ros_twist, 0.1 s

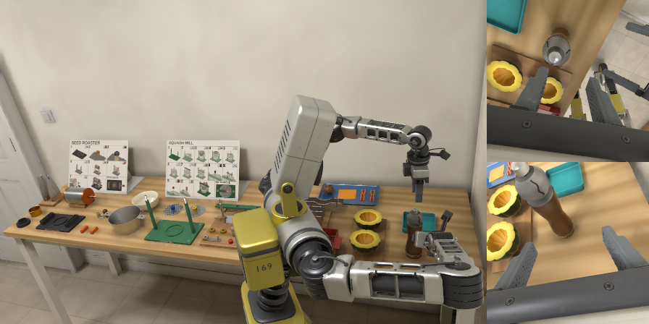R 490 7 162, 32 74 -60, 87 -48 -12, 85. L 503 111 278, -1 0 -100, -37 -93 1, 50. Base. Camera -162 -960 1080, 9 89 -45, 97 -18 -16

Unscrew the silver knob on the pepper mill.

right_twist: {linear: {x: 0.022, y: 0.069, z: -0.041}, angular: {x: 0.14, y: -0.18, z: 0.03}}
right_gripper: {position: 0.085}
left_twist: {linear: {x: 0.015, y: 0.004, z: -0.014}, angular: {x: 0.00, y: 0.01, z: -0.05}}
left_gripper: {position: 0.050}
cmd_vel: {linear: {x: 0.000, y: 0.000}, angular: {z: 0.00}}
